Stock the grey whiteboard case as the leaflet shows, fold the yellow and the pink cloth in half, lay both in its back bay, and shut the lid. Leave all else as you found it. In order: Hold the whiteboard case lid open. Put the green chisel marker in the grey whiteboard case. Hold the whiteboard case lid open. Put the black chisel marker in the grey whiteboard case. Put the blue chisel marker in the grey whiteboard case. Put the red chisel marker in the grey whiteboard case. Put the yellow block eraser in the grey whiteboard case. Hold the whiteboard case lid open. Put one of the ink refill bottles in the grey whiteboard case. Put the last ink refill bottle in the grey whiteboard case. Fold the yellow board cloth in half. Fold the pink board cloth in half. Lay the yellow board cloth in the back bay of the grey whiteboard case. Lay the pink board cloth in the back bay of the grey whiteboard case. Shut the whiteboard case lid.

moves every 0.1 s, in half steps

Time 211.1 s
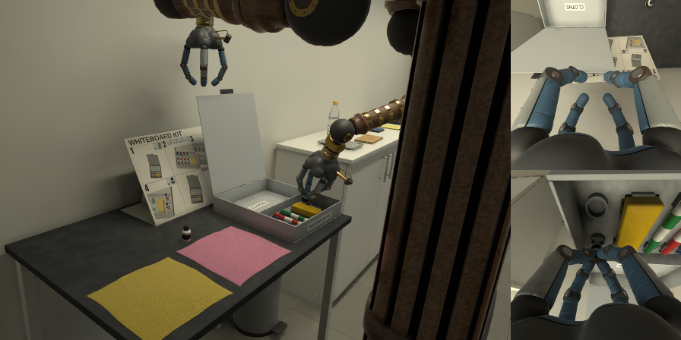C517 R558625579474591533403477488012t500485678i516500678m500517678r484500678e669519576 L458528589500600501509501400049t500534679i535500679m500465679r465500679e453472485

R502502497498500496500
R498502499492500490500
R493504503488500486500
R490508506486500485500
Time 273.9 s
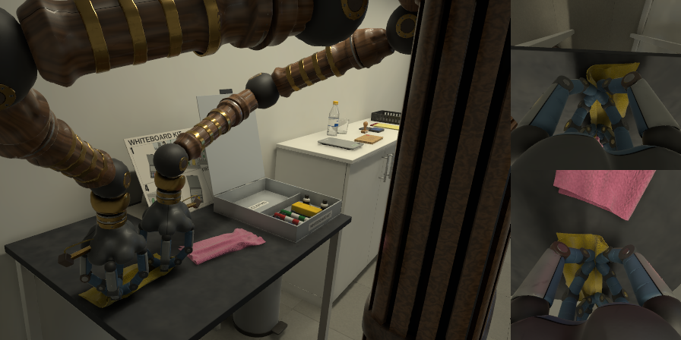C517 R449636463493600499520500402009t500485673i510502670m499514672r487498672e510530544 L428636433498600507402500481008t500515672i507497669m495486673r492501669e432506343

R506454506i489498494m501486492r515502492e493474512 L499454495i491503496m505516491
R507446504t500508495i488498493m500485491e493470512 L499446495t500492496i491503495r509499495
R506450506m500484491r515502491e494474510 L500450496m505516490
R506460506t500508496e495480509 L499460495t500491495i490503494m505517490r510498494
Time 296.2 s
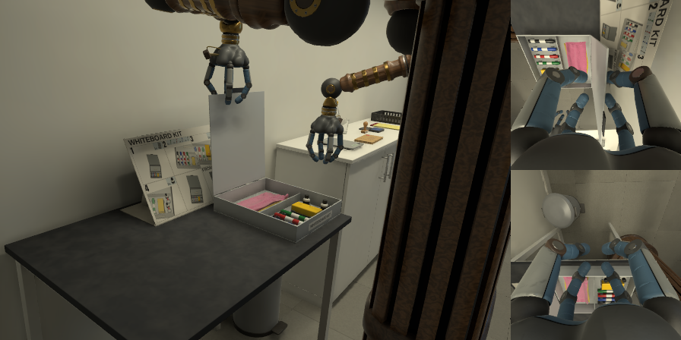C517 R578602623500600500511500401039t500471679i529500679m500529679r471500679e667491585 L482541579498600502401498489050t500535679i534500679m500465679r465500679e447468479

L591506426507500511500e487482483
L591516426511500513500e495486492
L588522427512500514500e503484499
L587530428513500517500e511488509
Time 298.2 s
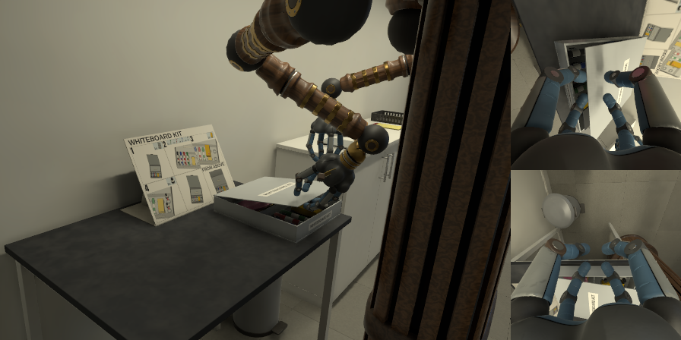C517 R578603624500600500511500401039t500471679i529500679m500529679r471500679e666491585 L548610525449576540414454478050t500535679i535500679m500465679r465500679e496502506

L515554486e526538499
L512544488
L510538492m500501500
L504532493
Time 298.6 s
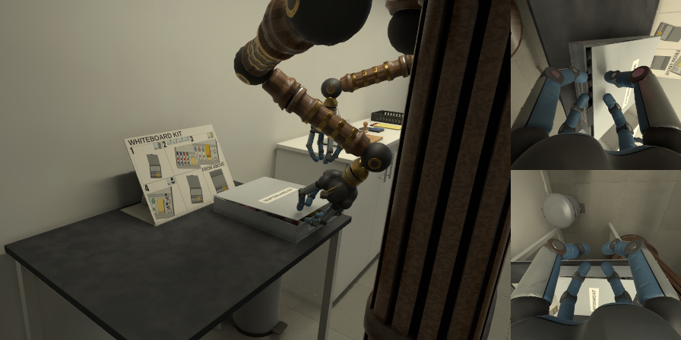C517 R578603624500600500511500401039t500471679i529500679m500529679r471500679e666491585 L551621523449576540414454479050t500535679i535500679m500466678r465500679e501510506

L501528494m500500501
L500526496
L500526496
L509510489t500499500r502497500e509504501
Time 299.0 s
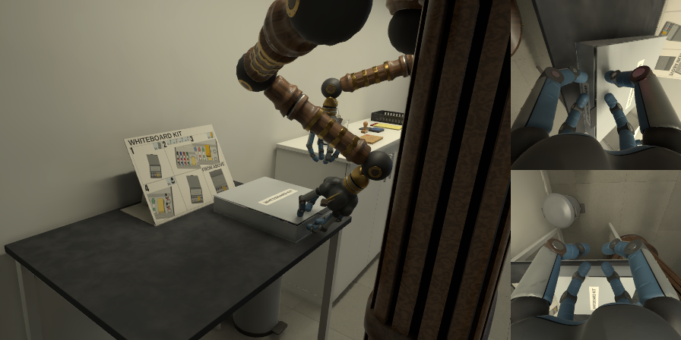C517 R578603623500600500511500401039t500471679i529500679m500529679r471500679e666491585 L552625523449576541414454478051t500536679i535500679m500466679r464503679e502514505

L517488480496500495500r502496500e505492503
L520458477492500490500r503495500e482476503
L513436475488498486500r501499500e453460500
L486430461483498478500e414448488
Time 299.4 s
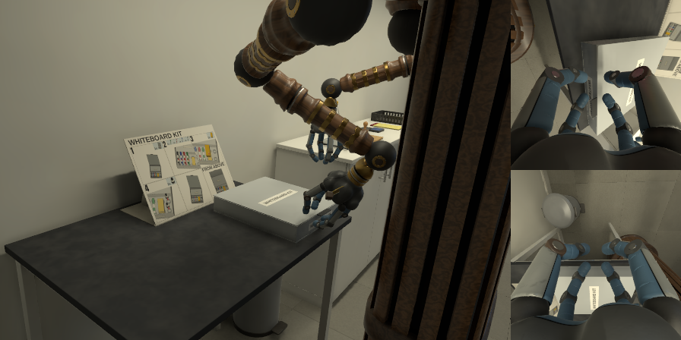C517 R578603624500600500511500401039t500471679i529500679m500529679r471500679e666491585 L556618519454581537411458481049t500535679i535500679m500466679r466498679e499509505

L456432448480500474500r500501500e382444472
L436438439480500474500r500501500e363444456
L429444435479500476500
L430448438479500476500
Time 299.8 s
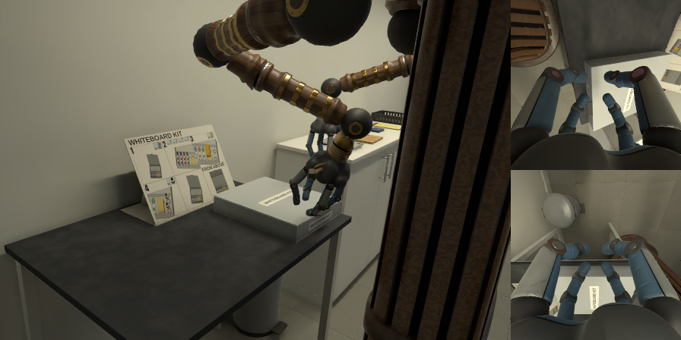C517 R577603624500600500511500401039t500471679i529500679m500529679r471500679e666491585 L544606506470592524405473486049t500535679i535500679m500466679r466500679e471498496

L439452443480500479500
L453464454484500484500e412458436
L468476467490500489500
L482486483494498494500
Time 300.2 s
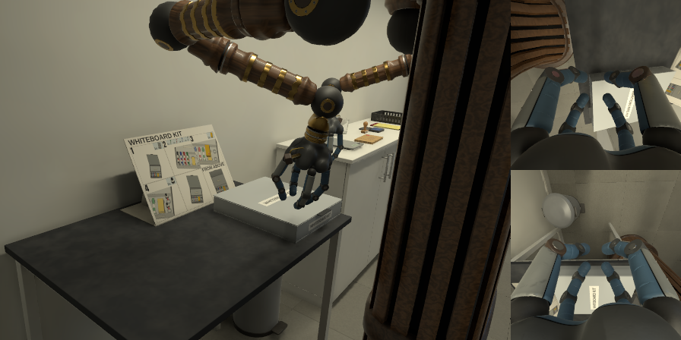C517 R578602623500600500511500401039t500471679i529500679m500529679r471500679e666491585 L534598496483597514402484488049t500535679i535500679m500466679r466500679e451490483

hold
hold
hold
hold
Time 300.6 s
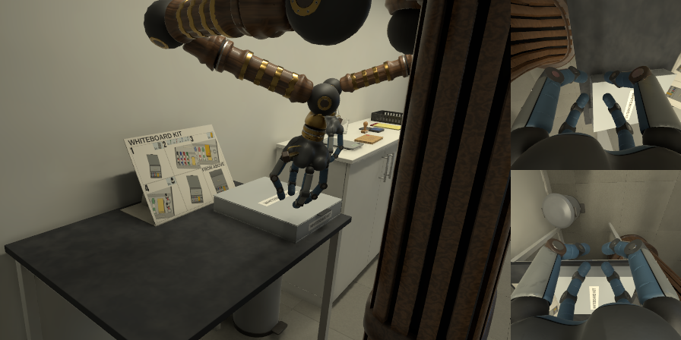C517 R578603624500600500511500401039t500471679i529500679m500529679r471500679e666491585 L533597496484598513402485488049t500535679i535500679m500466679r466500679e449489481

hold
hold
hold
hold
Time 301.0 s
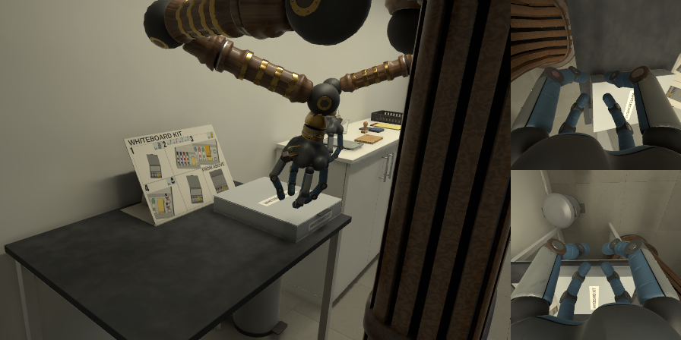C517 R578603624500600500511500401039t500471679i529500679m500529679r471500679e666491585 L533597496484598513402485488049t500535679i535500679m500466679r466500679e449489481

hold
hold
hold
hold
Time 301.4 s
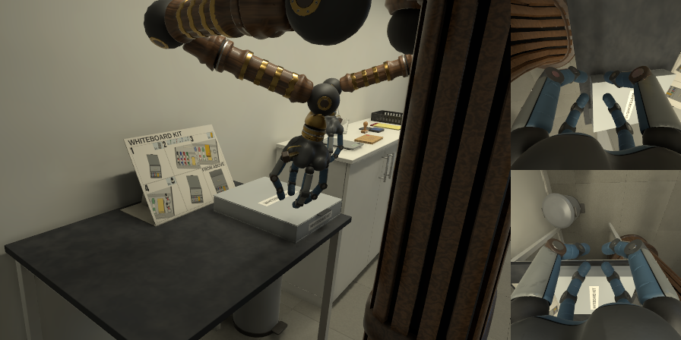C517 R578603624500600500511500401039t500471679i529500679m500529679r471500679e666491585 L533597496484598513402485488049t500535679i535500679m500466679r466500679e449489481

done
